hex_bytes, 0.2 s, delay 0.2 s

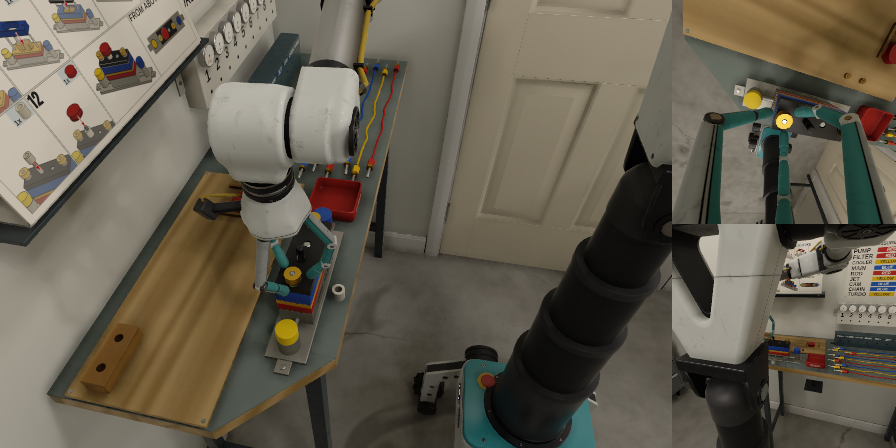R -79 552 432, 3 99 14, 44 -14 89, 38, tips 0 -26 200, 22 12 199, -22 13 200. Base. Camera 663, -2 72 69, 100 3 0

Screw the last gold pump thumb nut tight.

7FF803804802801990F518008097E87DB7EA7E182C7E97E1800800800
